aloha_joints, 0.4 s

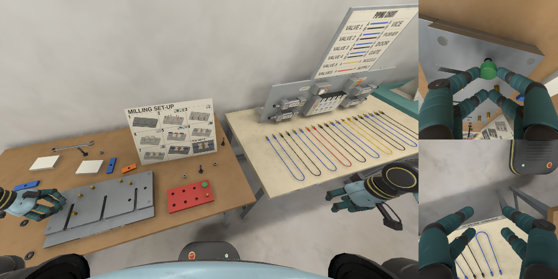R joints 109 120 -119 129 75 -86 -78, 268 -450 162, 0 0 -100, 0 100 0, 40, tips 19 -28 131, 19 28 131, -19 28 131, -19 -28 131. L joints 45 97 -89 71 -42 55 -20, 292 604 73, 17 -30 -94, 87 50 0, 20, tips 19 18 131, 19 -18 130, -19 -7 127, -19 7 127. Torso joints 823. Base. Head 0 50. Camera 128 1 669, 65 0 -76, 0 -100 0
[0.779, 1.691, -1.560, 1.241, -0.731, 0.955, -0.343, 0.18, 0.019, 0.018, 0.131, 0.019, -0.018, 0.130, -0.019, -0.007, 0.127, -0.019, 0.007, 0.127, 1.906, 2.097, -2.085, 2.249, 1.304, -1.503, -1.368, 0.35, 0.019, -0.028, 0.131, 0.019, 0.028, 0.131, -0.019, 0.028, 0.131, -0.019, -0.028, 0.131, 0.823, 0.000, 0.000, 0.000, -0.001, 0.868]

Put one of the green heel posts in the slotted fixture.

[0.774, 1.680, -1.568, 1.231, -0.721, 0.945, -0.353, 0.05, 0.019, 0.011, 0.128, 0.019, -0.006, 0.126, -0.019, -0.005, 0.127, -0.019, 0.006, 0.127, 1.906, 2.097, -2.085, 2.249, 1.304, -1.503, -1.368, 0.36, 0.019, -0.028, 0.131, 0.019, 0.028, 0.131, -0.019, 0.028, 0.131, -0.019, -0.028, 0.131, 0.823, 0.000, 0.000, 0.000, 0.000, 0.868]
